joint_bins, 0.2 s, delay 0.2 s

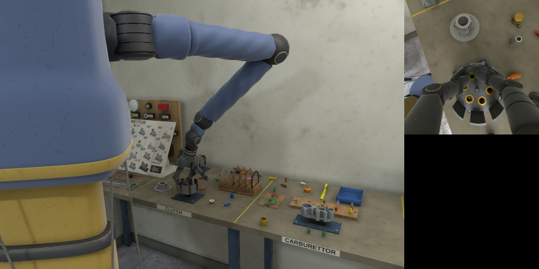R joints 88 67 -139 122 -23 -25 -172, 518 -358 71, 25 22 -94, 48 -88 -8, 65, tips 0 -16 177, 15 17 178, -15 126 155. Torso joints 928. Base. Camera -858 -369 632, 97 -7 -22, -8 -100 -4

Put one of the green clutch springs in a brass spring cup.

121 144 154 138 104 127 132 118 128 128 128 128 128 128 128 128 128 128 128 128 128
